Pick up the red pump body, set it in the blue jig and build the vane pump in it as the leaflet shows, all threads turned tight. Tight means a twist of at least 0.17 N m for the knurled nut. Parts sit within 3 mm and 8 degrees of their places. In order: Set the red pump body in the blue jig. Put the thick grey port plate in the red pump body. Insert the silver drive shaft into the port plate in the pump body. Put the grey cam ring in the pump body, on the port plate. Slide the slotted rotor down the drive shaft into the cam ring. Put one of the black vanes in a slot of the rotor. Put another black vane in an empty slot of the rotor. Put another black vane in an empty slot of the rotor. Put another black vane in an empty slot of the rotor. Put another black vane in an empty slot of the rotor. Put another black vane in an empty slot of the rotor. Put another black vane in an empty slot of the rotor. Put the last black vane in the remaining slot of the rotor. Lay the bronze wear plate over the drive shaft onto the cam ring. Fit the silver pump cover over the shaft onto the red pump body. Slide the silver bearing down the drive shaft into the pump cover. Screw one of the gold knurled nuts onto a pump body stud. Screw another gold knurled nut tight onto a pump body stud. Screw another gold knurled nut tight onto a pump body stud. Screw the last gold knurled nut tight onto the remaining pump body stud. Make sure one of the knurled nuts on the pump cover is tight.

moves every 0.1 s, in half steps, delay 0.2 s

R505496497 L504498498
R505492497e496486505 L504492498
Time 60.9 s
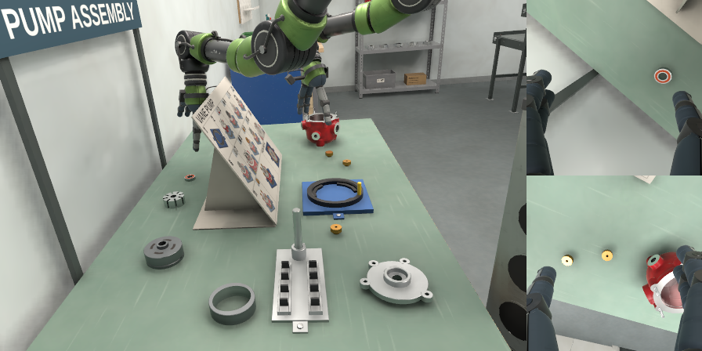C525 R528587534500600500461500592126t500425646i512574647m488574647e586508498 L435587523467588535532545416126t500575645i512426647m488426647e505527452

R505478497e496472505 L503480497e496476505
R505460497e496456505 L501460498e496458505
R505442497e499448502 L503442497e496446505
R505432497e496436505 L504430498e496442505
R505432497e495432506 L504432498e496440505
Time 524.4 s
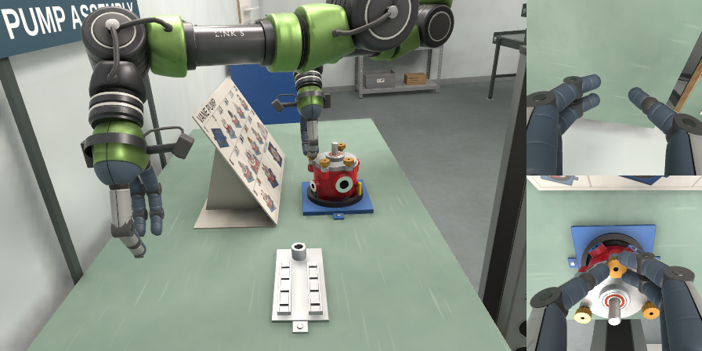C525 R517589466500600500504500600005t500490641i512511645m488514646e599530516 L451571357500600500502500400030t500524645i512477647m488477646e534512400

Rt500517491m500481491
Rt500517492i500483492
R506506500500490500500t500515492i500485492m500483492
R506506500502466501500t500506497i500493496m500491496
R507508501502440501500t500494502i500505500m500503500
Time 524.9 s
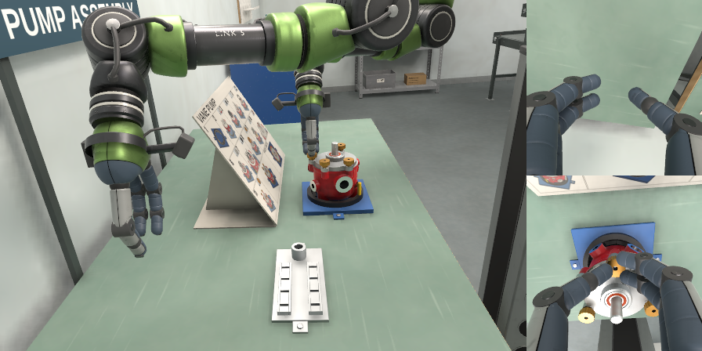C525 R517589467500600499506501600005t500490641i512511645m488513646e599530516 L451571357500600500502500400030t500524645i512477647m488477646e534512400

R507508501501422498500t500488504i500511501m500509501
R507508501501416498500t500494503i500501501m500500501
R506510502501414498500t500498503i500496500m500496500
R503504503500424500500t500503500
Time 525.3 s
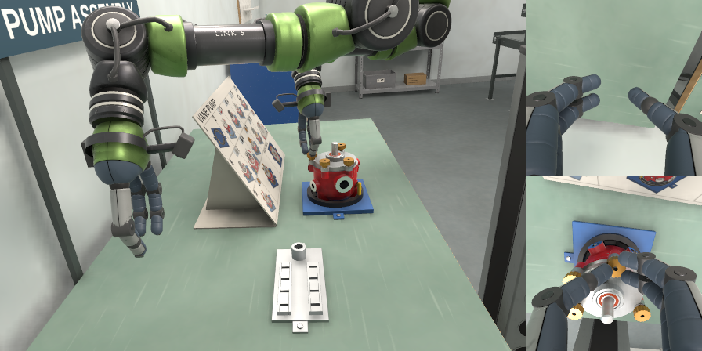C525 R517589466499600500474500597014t500486642i512517645m488518646e593529514 L451571357500600500502500400030t500524645i512477647m488477646e534512400

R503500503498450499500t500506499i500494499
Rt500507498m500496499
Rt500507497m500495498
Rt500508497i500493498m500494498
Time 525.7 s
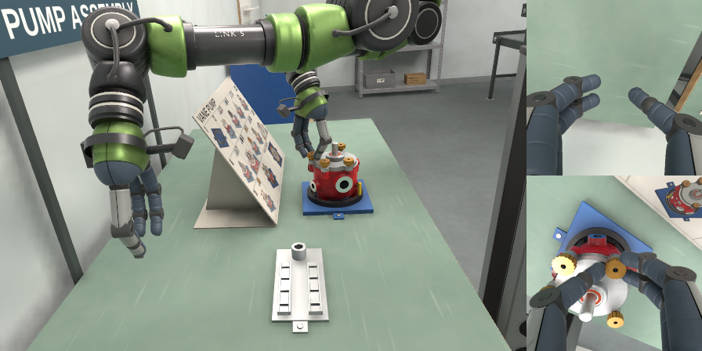C525 R518590466499600499440500580015t500483645i512515646m488515646e588527512 L451571357500600500502500400030t500524645i512477647m488477646e534512400

R504498501500498500500t500509497
hold
Rm500494498
Rt500503499i500497499m500497499
Rt500499500i500501500m500501500
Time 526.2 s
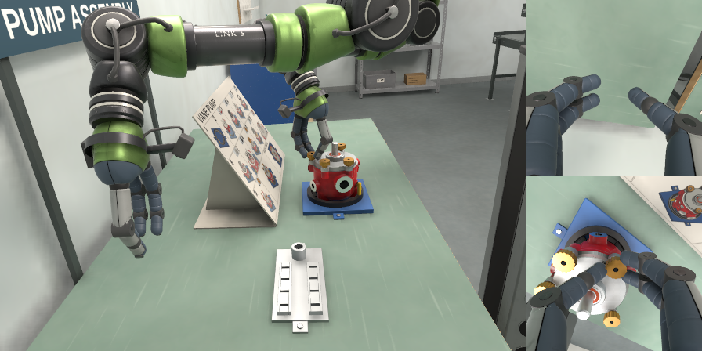C525 R518590466500600499438500578014t500483645i512515647m488515646e588527512 L451571357500600500502500400030t500524645i512477647m488477646e534512400

Rt500498500i500502500m500502500
R502500501t500497500i500503500m500503500
R502500501t500496500i500503500m500504500
Rt500497500i500503500
Ri500504500m500503500
Rt500499500m500502500
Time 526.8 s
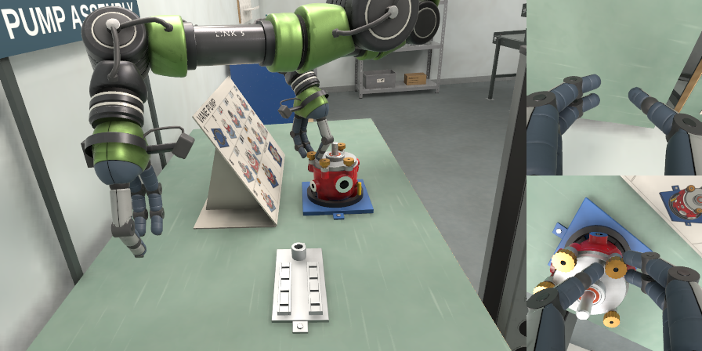C525 R518590466500600499438500578023t500479645i512519647m488519646e587527512 L451571357500600500502500400030t500524645i512477647m488477646e534512400

R502498501500492500500
R503500503502480501500t500501501i500497500m500498500
R503500503502478501500t500504501i500495500m500495500
Ri500495500
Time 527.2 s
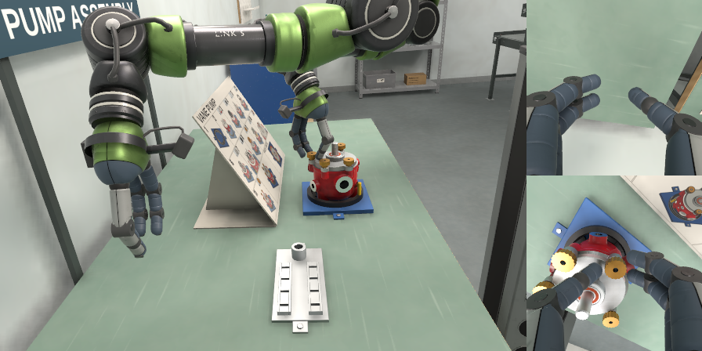C525 R518590467500600500435500576026t500478645i512521647m488521646e587527512 L451571357500600500502500400030t500524645i512477647m488477646e534512400

Rt500501500i500499500m500499500
Rt500505498i500496499m500496499
Rt500510496i500492497m500493498
Rt500513495i500489497m500490497
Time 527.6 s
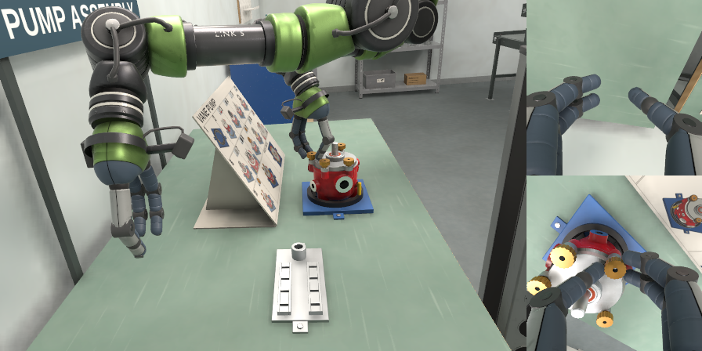C525 R518590467500600500430500571018t500482645i512517647m488517646e586526511 L451571357500600500502500400030t500524645i512477647m488477646e534512400

Ri500491497
R502498501t500512496
Rt500511496
Rm500493498
Rt500510496m500494498
hold
Ri500493498
Rt500509497
R502498501498512499500t500514494i500489496m500490496
R502498501500538500500t500523489i500482492m500483493
R502498501500554500500t500525487i500481491m500482492
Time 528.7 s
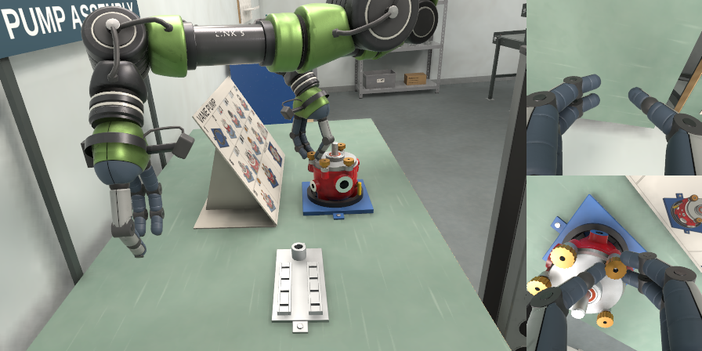C525 R518590467500600500431500572014t500484645i512515646m488514646e586526511 L451571357500600500502500400030t500524645i512477647m488477646e534512400

R502498501499544502500m500481491
Ri500481492
Rt500525487m500480491
Rt500526487i500480491
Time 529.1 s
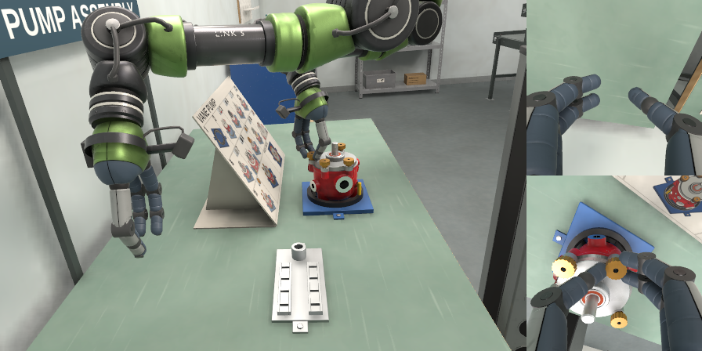C525 R518591466500600500450500587012t500485644i512514646m488514646e590528513 L451571357500600500502500400030t500524645i512477647m488477646e534512400

hold
R502496501500502500500
R502498501500524500500
R502498501500552500500
R502496501498554499500
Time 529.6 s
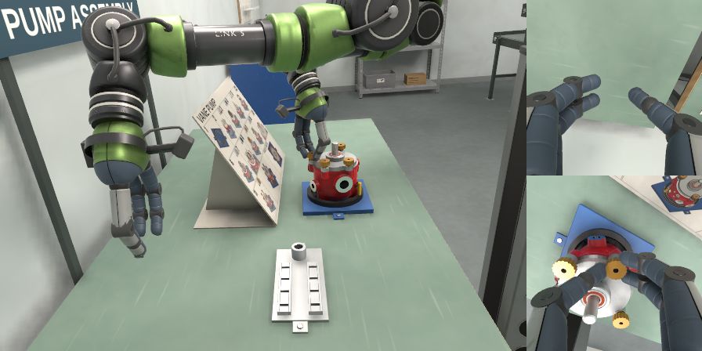C525 R518591466500600500456500590012t500485644i512514646m488514646e590528513 L451571357500600500502500400030t500524645i512477647m488477646e534512400

hold
hold
hold
Rt500525487i500481491
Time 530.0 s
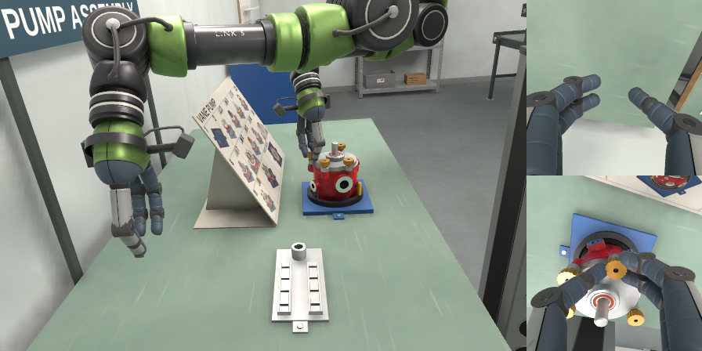C525 R518591466500600500474500597012t500485644i512513646m488514646e594529515 L451571357500600500502500400030t500524645i512477647m488477646e534512400

hold
R503498503499512502500
R503498503500540500500
R502498501500556500500
R502496501500546500500
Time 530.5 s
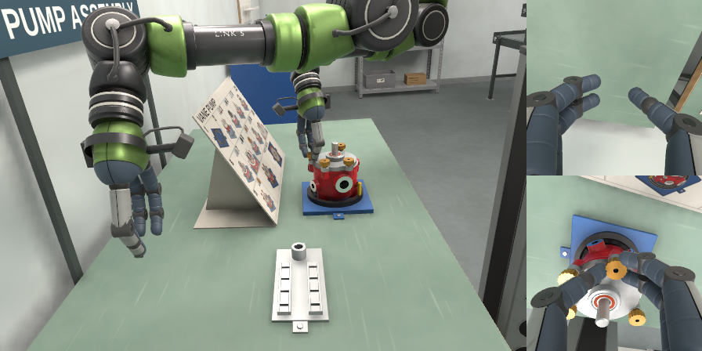C525 R518591466500600500481500598012t500484644i512513646m488514646e595529515 L451571357500600500502500400030t500524645i512477647m488477646e534512400

hold
hold
hold
hold
